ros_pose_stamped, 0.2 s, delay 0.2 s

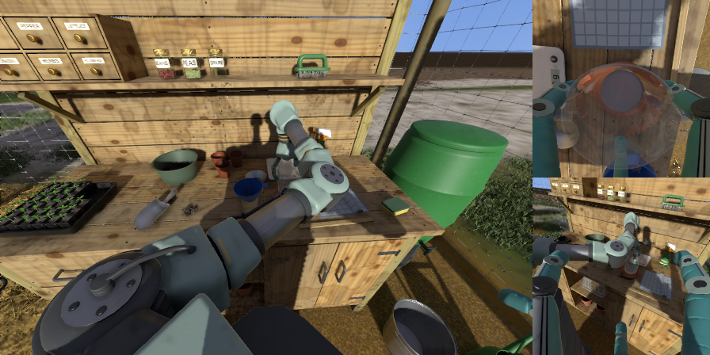R 344 -85 402, 31 93 -21, 84 -38 -40, 142, tips 0 -82 147, 71 41 147, -71 41 147. L 597 367 159, 16 -11 -98, -18 -98 8, 111, tips 0 64 147, 55 -33 147, -53 -32 147. Camera 93 58 558, 61 54 -58, 66 -75 0
right_pose: {position: {x: 0.3437, y: -0.0852, z: 0.4018}, orientation: {x: -0.714, y: -0.311, z: -0.422, w: 0.464}}
right_gripper: {position: 0.1421}
right_thumb: {thumb_x: 0.0000, thumb_y: -0.0818, thumb_z: 0.1467}
right_index: {index_x: 0.0707, index_y: 0.0408, index_z: 0.1467}
right_middle: {middle_x: -0.0707, middle_y: 0.0408, middle_z: 0.1467}
left_pose: {position: {x: 0.5970, y: 0.3667, z: 0.1588}, orientation: {x: 0.991, y: -0.089, z: 0.083, w: 0.046}}
left_gripper: {position: 0.1106}
left_thumb: {thumb_x: 0.0000, thumb_y: 0.0638, thumb_z: 0.1468}
left_index: {index_x: 0.0553, index_y: -0.0326, index_z: 0.1468}
left_middle: {middle_x: -0.0533, middle_y: -0.0316, middle_z: 0.1471}

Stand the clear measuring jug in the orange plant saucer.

right_pose: {position: {x: 0.3435, y: -0.0854, z: 0.4018}, orientation: {x: -0.714, y: -0.311, z: -0.423, w: 0.464}}
left_pose: {position: {x: 0.5967, y: 0.3662, z: 0.1319}, orientation: {x: 0.991, y: -0.089, z: 0.084, w: 0.046}}
left_gripper: {position: 0.0955}
left_thumb: {thumb_x: 0.0020, thumb_y: 0.0428, thumb_z: 0.1478}
left_index: {index_x: 0.0205, index_y: -0.0102, index_z: 0.1428}
left_middle: {middle_x: -0.0213, middle_y: -0.0135, middle_z: 0.1431}
